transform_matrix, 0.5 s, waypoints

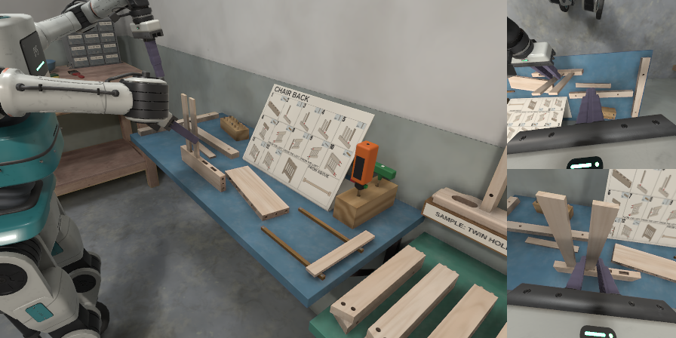R 500 87 132, 68 18 -71, 26 -97 0, 27. L 443 258 312, 16 -3 -99, -33 94 -9, 0. Base. Camera 316 -904 563, 33 81 -49, 93 -38 1
right matrix: 0.684 0.256 0.683 0.500 0.181 -0.967 0.180 0.087 0.706 0.000 -0.708 0.132; gripper: 0.027
left matrix: -0.930 -0.331 0.162 0.443 -0.340 0.940 -0.033 0.258 -0.141 -0.086 -0.986 0.312; gripper: 0.000
base: 0.000 0.000 0.000

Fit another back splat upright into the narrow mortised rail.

right matrix: 0.710 0.254 0.657 0.500 0.186 -0.967 0.173 0.086 0.680 -0.001 -0.734 0.115; gripper: 0.000
left matrix: -0.930 -0.331 0.160 0.445 -0.341 0.940 -0.034 0.258 -0.139 -0.086 -0.987 0.311; gripper: 0.001
